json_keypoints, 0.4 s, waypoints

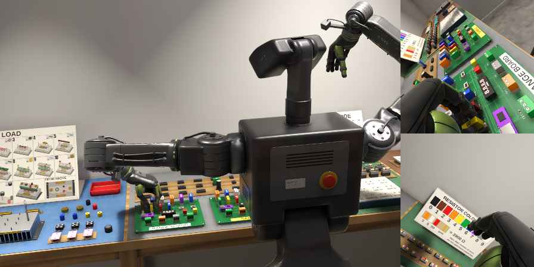R 423 -284 469, 0 0 -100, 100 0 0, 96, tips 15 -12 123, 21 106 124, 4 106 125, -13 107 122, -28 104 102. L 402 398 39, 1 -12 -99, -3 99 -12, 3, tips 15 -38 124, 24 -55 125, 6 -56 125, -10 -43 56, -22 -42 50. Base. Camera -997 371 753, 94 -11 -31, -13 -99 -5
{"right": {"points": [423.3, -284.9, 589.2, 365.2, -284.5, 469.2, 481.2, -284.3, 469.1], "thumb": [15.0, -12.0, 123.1], "index": [21.1, 105.6, 124.2], "middle": [4.0, 106.3, 125.3], "ring": [-12.5, 106.7, 121.6], "little": [-28.1, 104.4, 102.2]}, "left": {"points": [401.1, 412.6, 158.5, 401.9, 409.2, 38.0, 402.5, 386.2, 40.9], "thumb": [14.8, -37.6, 123.8], "index": [24.2, -55.4, 124.9], "middle": [6.1, -56.1, 125.0], "ring": [-10.0, -43.3, 55.5], "little": [-21.9, -41.8, 50.5]}, "base": [0.0, 0.0, 0.000]}

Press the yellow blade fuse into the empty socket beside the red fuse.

{"right": {"points": [423.8, -284.0, 589.3, 365.6, -283.8, 469.4, 481.6, -283.6, 469.2], "thumb": [14.9, -12.0, 123.1]}, "left": {"points": [399.7, 413.5, 146.9, 399.6, 408.9, 26.6, 400.2, 389.1, 29.0], "thumb": [20.8, -71.1, 106.3], "index": [20.3, -38.4, 116.9], "middle": [5.0, -39.5, 116.0], "ring": [-10.1, -43.5, 55.4], "little": [-21.4, -41.4, 50.7]}, "base": [0.0, -0.1, 0.000]}
